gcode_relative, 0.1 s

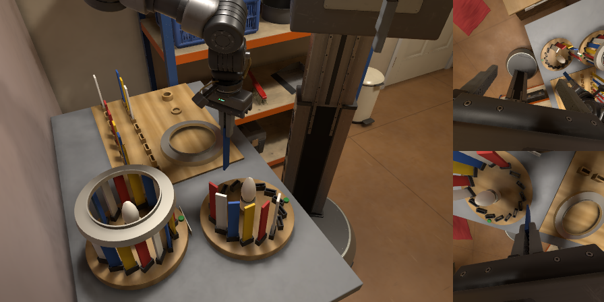R 319 -310 233, 0 0 -100, -39 -92 0, 5. L 458 -2 545, 0 0 -100, 0 -100 0, 110. Base. Camera 954 -222 759, -72 -10 -68, -14 99 0

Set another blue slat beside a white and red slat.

T1 G91 G1 X11.6 Y25.0 Z2.1 A0.1 B0.0 C5.7 S0.0
